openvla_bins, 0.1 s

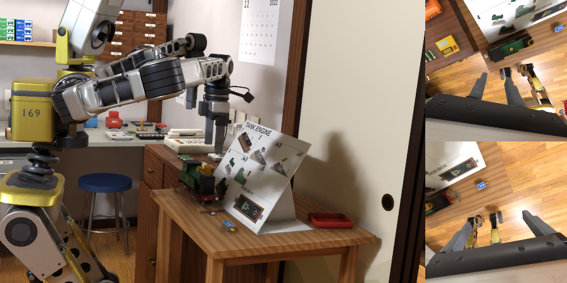R 2 8 1438, -7 98 18, 22 19 -96, 110. L -72 -123 1812, -8 98 18, -21 16 -96, 39. Base. Camera 537, 7 -98 -19

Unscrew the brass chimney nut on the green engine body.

128 128 128 128 128 128 255 128 128 128 128 128 128 90 123 128 138
